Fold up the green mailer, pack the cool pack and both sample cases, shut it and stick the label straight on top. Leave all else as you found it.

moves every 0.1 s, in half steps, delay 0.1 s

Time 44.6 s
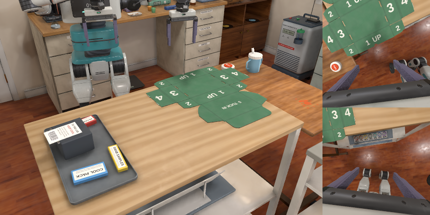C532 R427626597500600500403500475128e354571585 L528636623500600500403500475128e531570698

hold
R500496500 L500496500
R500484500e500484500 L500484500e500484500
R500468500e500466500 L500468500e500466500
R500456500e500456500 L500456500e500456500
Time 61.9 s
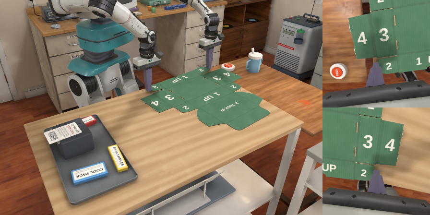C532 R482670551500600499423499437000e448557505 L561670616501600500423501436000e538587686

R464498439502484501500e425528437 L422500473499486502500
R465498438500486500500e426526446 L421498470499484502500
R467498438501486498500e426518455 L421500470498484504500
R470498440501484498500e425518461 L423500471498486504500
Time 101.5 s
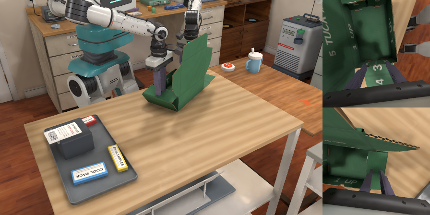C532 R500654521501600501444502417025e434559495 L536655573501600499417501556073e543585648

hold
hold
hold
hold
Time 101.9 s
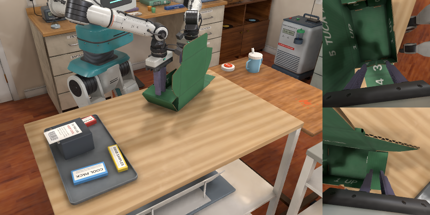C532 R500654521501600501444502417025e434559495 L536655573501600499417501556073e543585648

hold
hold
hold
hold
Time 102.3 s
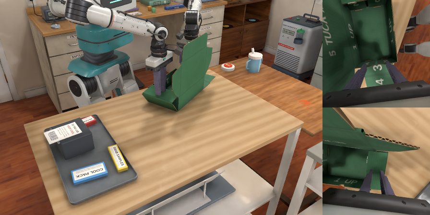C532 R500654521501600501444502417025e434559495 L536655573501600499417501556073e543585648

hold
hold
hold
hold
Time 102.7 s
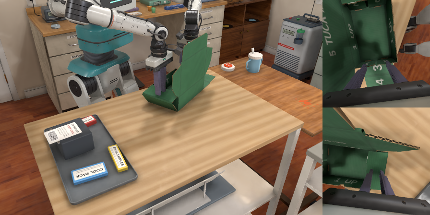C532 R500654521502600501444502417025e434559495 L536655573501600499417501556073e543585648

R493512486486500487540
R488494479474498470540
R485488480467500461540
R491490496468500454540
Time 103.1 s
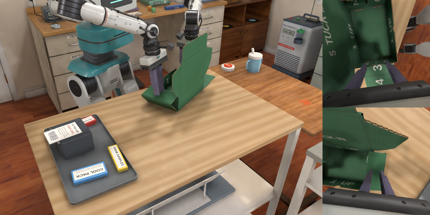C532 R498652518521597486444500417043e426555492 L536655573500600499417501556073e543585649

R496494505472500452537
R497498505483502450500
R502508505512502455500
R506516505537500462500e386570470
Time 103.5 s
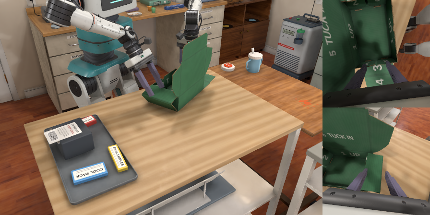C532 R497652520554581478445514418067e415562487 L536655573500600499417501556073e543585649

R507518503546500466497e378566479 Le497510501
R509516504545500470470
R512508512532500479500
R514498517518500489500
